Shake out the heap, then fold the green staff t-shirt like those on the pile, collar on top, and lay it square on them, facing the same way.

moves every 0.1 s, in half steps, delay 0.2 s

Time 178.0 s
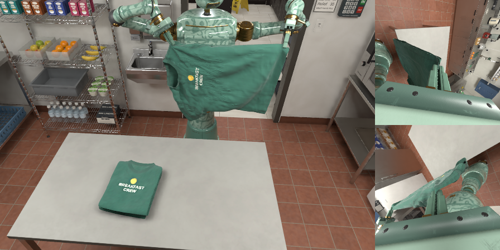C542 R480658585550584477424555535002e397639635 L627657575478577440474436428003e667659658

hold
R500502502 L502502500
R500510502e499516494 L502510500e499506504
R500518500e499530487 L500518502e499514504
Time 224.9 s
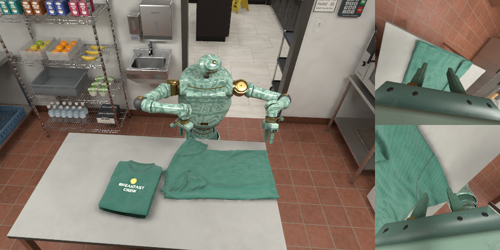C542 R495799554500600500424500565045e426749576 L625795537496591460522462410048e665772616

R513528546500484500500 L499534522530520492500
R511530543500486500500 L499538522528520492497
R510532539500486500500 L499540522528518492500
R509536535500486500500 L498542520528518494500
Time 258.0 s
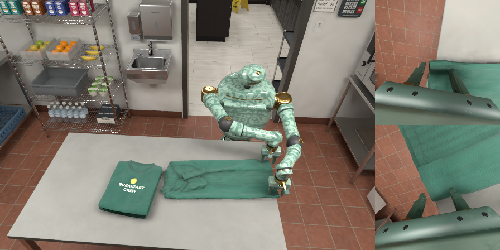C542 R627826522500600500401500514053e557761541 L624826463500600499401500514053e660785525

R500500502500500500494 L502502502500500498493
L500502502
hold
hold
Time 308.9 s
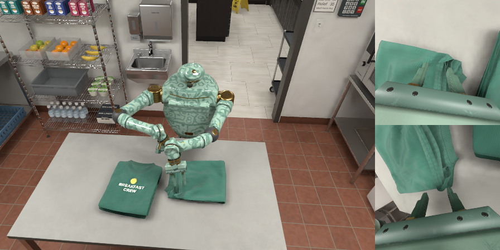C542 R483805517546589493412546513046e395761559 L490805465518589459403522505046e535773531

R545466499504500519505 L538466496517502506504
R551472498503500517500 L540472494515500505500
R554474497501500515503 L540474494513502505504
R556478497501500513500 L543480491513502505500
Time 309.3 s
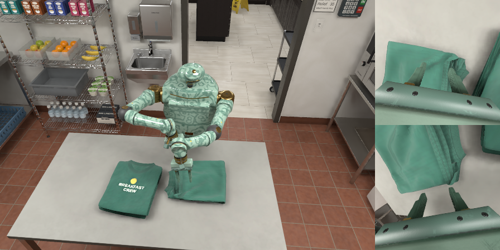C542 R493796517530595496406531514055e411748550 L498796464512595472402515510055e539766529

R556482497502500511500 L541482488511502504500
R545488499500500508500 L532486492507500504500
R533492501501500506500 L522490494505500503500
R516494499 L511496498
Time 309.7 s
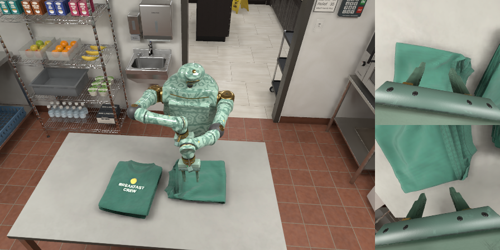C542 R504793516523597497404523514058e423743547 L506793462508598480401511512059e541763528

L504498501
hold
hold
R502500502
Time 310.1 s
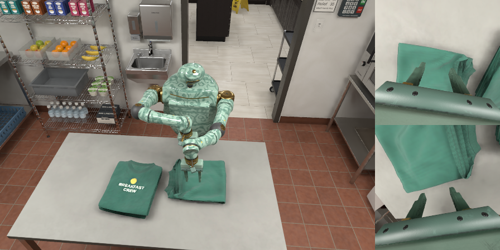C542 R506792515521598497403521514058e428741546 L508792461507598482401510512059e543761528

R504500503 L502498500 B500499500
R508498502 L506498501 B500497500
R510498502 L512498500 B501495500
R514498503 L514500501 B501494499
R518500500 L518500502 B502492499
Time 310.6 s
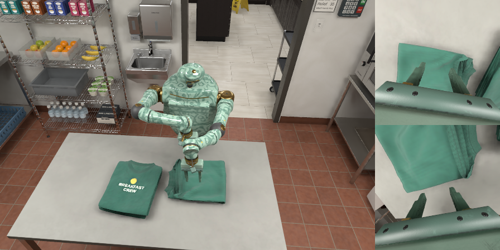C542 R507792516521598497403521514058e428741546 L508792461507598482401510512059e543762528

R522498501 L522498503 B502490499
R526498501500498500500 L526498501 B502488499
R528498502 L530500502 B502487499
R530500502 L532498503 B502486499
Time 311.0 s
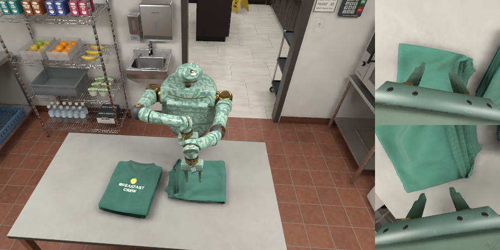C542 R507792515521598497403521514058e428741545 L508792461507598481401510513059e543765526

R532500503 L534498503500498500500 B502485499
R534498503 L534500503 B502484499
R534498503 L536500503 B503484499
R534498503 L536498501 B503484498
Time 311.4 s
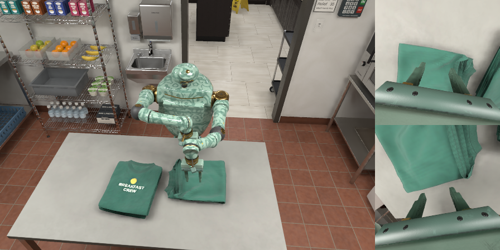C542 R507792516521598498403521514058e428741545 L508792461507598481401510512059e543767525

R536500501 L536498501 B503484498
R534500503 L534500503 B503484499
R534498503500498500500 L536498503 B502484499
R531498500 L532498503 B502485499
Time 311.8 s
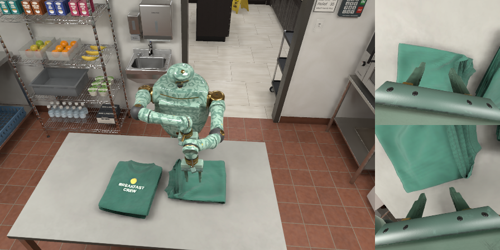C542 R507792516521598497403521514058e428742545 L508792461507598481401510513059e542770524

R530498502 L530498502 B502487499
R526500503 L528500502500498498500 B502488499
R524500503 L524500501 B502489499
R520498502 L520498502 B502490499
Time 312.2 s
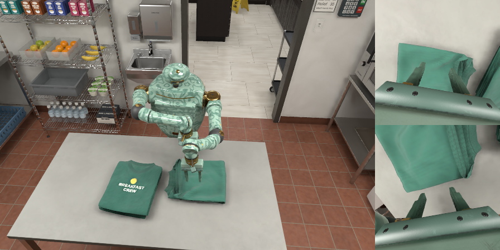C542 R507792516521598498403521514058e429742545 L508792461507598481401510513059e541771524

R516498501 L516498501 B501492499
R512500500 L514500503 B501494499
R510500502 L510498502
B500499500
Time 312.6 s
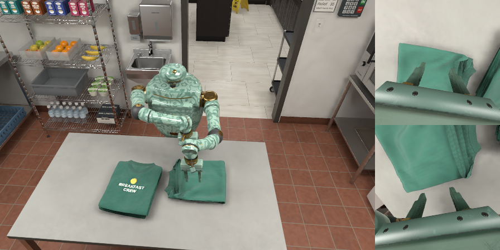C542 R507792516521598498403521514058e429742546 L508792461508598481401510512059e540771524

hold
hold
hold
L500500502
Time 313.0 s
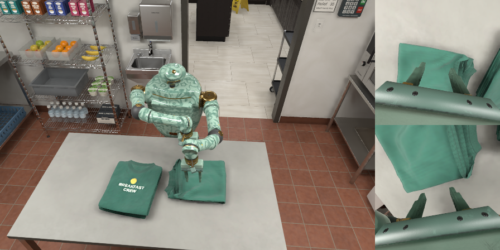C542 R507792516521598497403521514058e429742546 L508792461508598481401510512059e540771524

hold
hold
R501516494500500500503 L502514500500500498504
R503534486500500502506 L504534501501500496510e510510502
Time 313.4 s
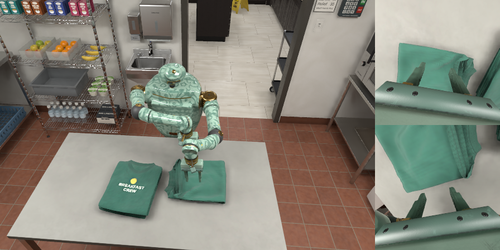C542 R507792516521598497403521514058e429742546 L508792461508598481401510512059e540771524

R504558482499500504500 L504558501502498492500e516514503
R502574480499500504500 L506572501502498490503e509524504
R499582485501500504500 L502582500504500491500e496538507
R495580493 L498580500501500494500
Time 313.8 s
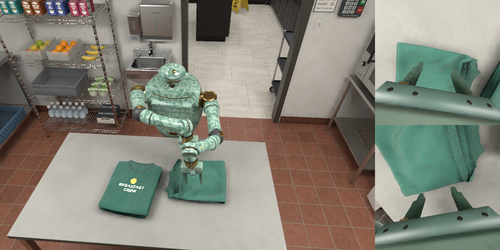C542 R507799513519598497403520514064e431746546 L509799461511598482402514512069e542773525

R494566501 L493564503
R491546502 L491544504
R494524501 L493522503500500500500
hold
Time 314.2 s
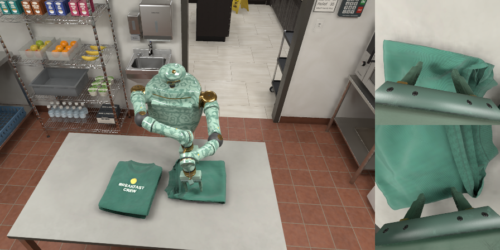C542 R507816511518598498403518514064e432755544 L509816461516597484402518512072e541781526

hold
hold
hold
hold
R493498503 L494500501
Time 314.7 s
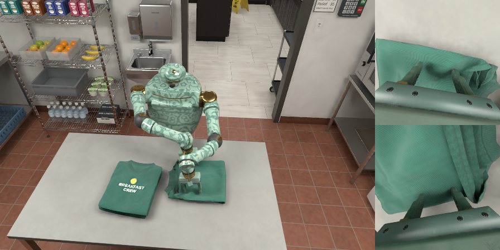C542 R506819511518598498403518514064e431757544 L508819461516597484402518512072e541783527

R487500503 L487502501
R479502502 L479502504
R473500503 L475500503
R471496502 L473496503
R471494504 L471494502
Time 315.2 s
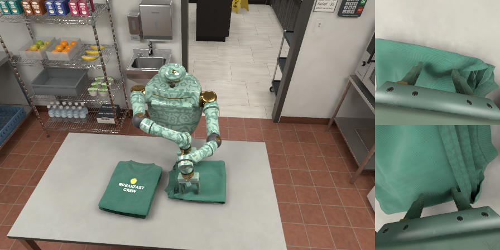C542 R504819512518598498403518514064e428757544 L505819461516597484402518512072e539783527

R473494504500500502500 L471492504
R473494503 L471494504
R473496503 L471496504
R471496502 L471496502
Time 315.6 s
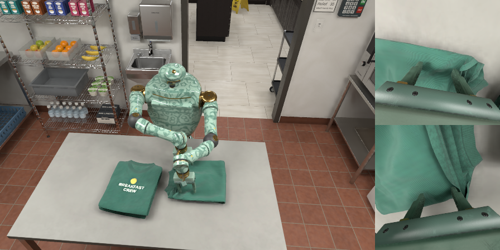C542 R497819512517598498403518514064e422756543 L499818462516597484402518512072e534781526

R471496504 L471496502
R471498504 L471496504
R473498503 L471498504
R477498503 L471500502
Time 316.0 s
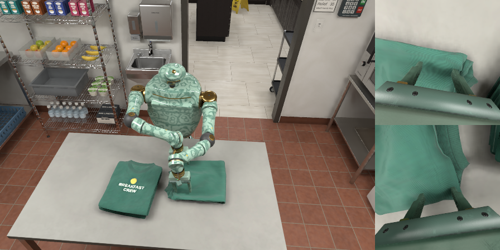C542 R490818512517599498403517514064e414755543 L492818462516597484402518512072e527780526

R481500504 L471500502
R481500502 L469498504
R481500502 L471498504
R483502503 L471500502
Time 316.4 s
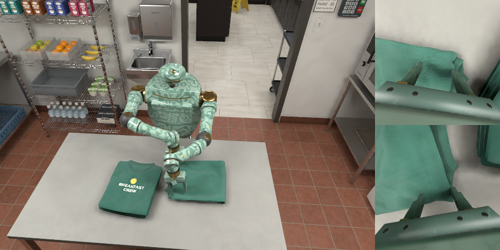C542 R486818513517599498403517514064e410755543 L486818462516597484402518512072e521778527

R485502501 L471502502
R487502501 L471500504
R489502502 L477500503
R493502503 L484500501
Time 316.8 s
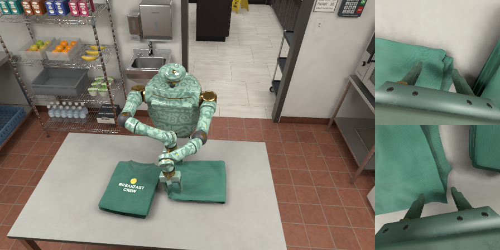C542 R483819513517599498402517514064e407755543 L480818463516597484402518512072e517776527

hold
L498498502
hold
hold
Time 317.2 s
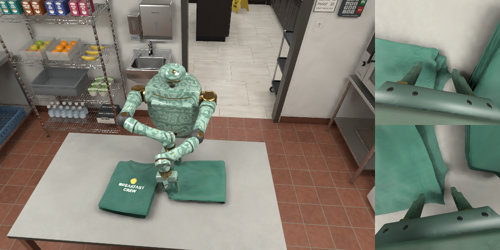C542 R481819513517599498402517514064e406755543 L477819463516597484402518512072e513775528

R502500500 L500502498
R502504500 L499504496
R502508500500500502500 L500508492500500502500
R502512500500500502497 L498512491499500504497
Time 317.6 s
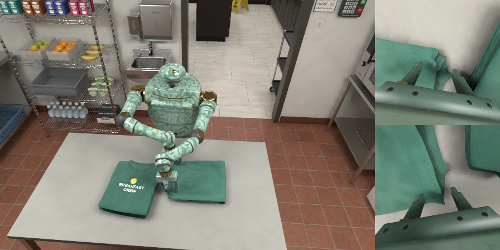C542 R481819513517599498402517514064e406755543 L477819463516597484402518512072e512774528

R504514501499500504500 L500514492501500504500
R506516499 L499516494501500504500
R506516499502500502500 L501516496499502504500
R504516501502500502500 L504516501499502504500
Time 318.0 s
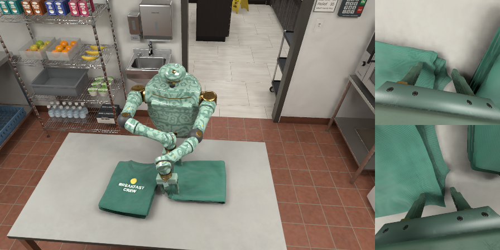C542 R482822513515599498402515514061e408756543 L476822461514598485402516512072e510773528

R504512501 L506512501
R502508500500500502500 L506508501
hold
hold
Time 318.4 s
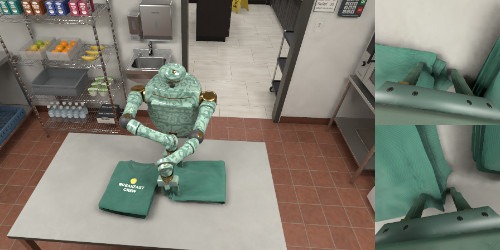C542 R483825512514599498402514514061e410758543 L477825460511598484402514512069e513776528

R502500502 L500500502
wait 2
R500500502 L500502502
R500502502500500500492 L500504502500500500491
R498502502 L498504502
R496500501498500498488 L496502501500500498486
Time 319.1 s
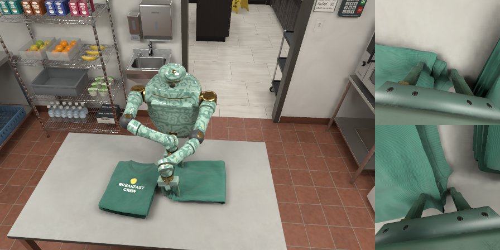C542 R483826513513599498402513514061e410758543 L477825460511598484402514512069e513776528

R496500501499500496500 L494502501501500496500
R496500501501500496490 L493502503499500496490
R496502501501500496500 L493502503499498496500
R498502502499500496490 L496502501499498496490
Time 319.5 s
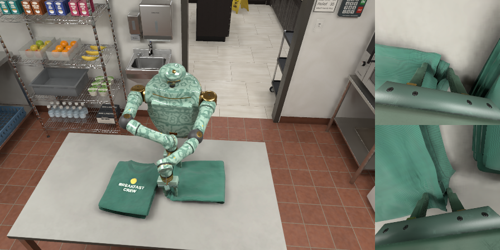C542 R482826513515599498402515514045e409758543 L477826461513598484402515512050e511775529

R496500501498500498490 L494502501499500496500
R496500501500500498490 L496502501499500496490
R496500501500500500490 L495502503
R496500501500500500490 L494502501500500500490
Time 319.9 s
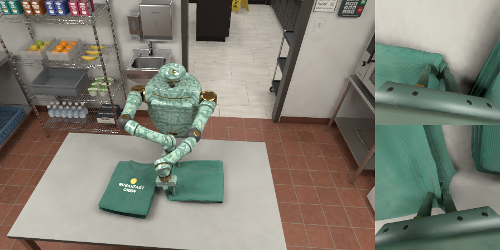C542 R482826513518598497403518514026e406759543 L476826461517597483403519512022e507774530

L496502501
R498500502500500502493 L496502501502500502493
R498500502500500502494 L496502501501500504493
R498500502 L496504501502500502495
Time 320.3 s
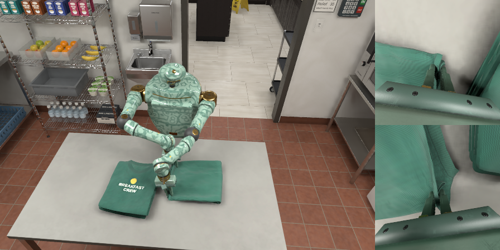C542 R481826513518598498403519514012e405759543 L475825461518597483403520512014e506773530

L498504502500500500495
hold
hold
R500500500502500502490
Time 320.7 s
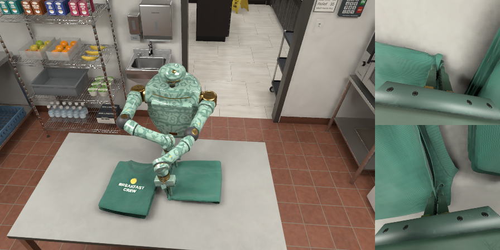C542 R481826513518598497403518514005e405759543 L474825461517597483403519512008e506773530

hold
R500500502500500500500
hold
hold
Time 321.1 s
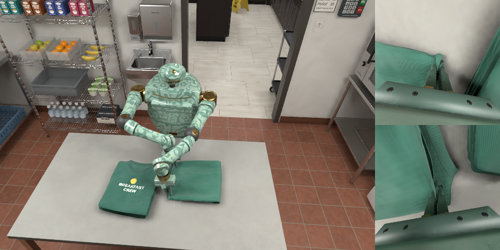C542 R481825513517599498402517514004e405759543 L474825461517597483403519512008e506773530

hold
hold
R500500500500500500518
R500494500
R498486500500500500537
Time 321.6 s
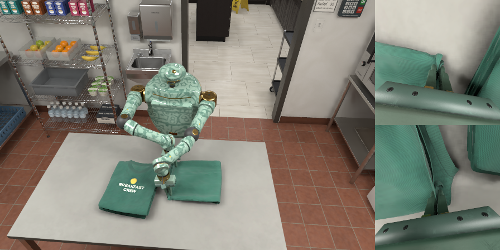C542 R481825513517598498403518514007e405759543 L474825461517597483403519512008e506773530

R494478499
R490478498499500496518
R486484499
R482494500499500496500 L498506502
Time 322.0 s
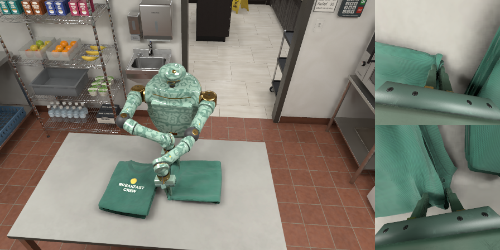C542 R480822513518598498403518514058e405757543 L474825461517597483403519512008e506773530

R488506500
R494518499
R500522500
R504520501
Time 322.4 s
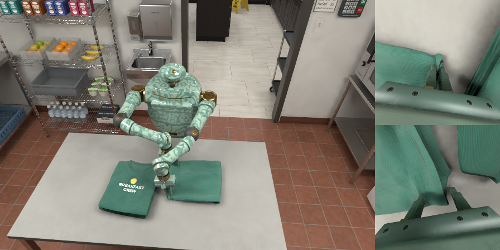C542 R477823513520598497403521514062e400758544 L474825461517597483403519512008e505773530

R504512501
hold
hold
hold
